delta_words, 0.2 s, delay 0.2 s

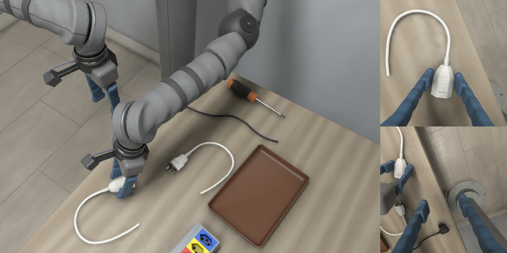R -188 667 500, 0 100 1, -70 0 71, 62. L -160 800 348, -26 96 -11, -39 0 92, 42. Camera 819, 2 84 55, 100 -2 0

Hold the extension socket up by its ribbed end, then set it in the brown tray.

R right 0 L right 1 up 4 near 1 tipaway 0 close 10
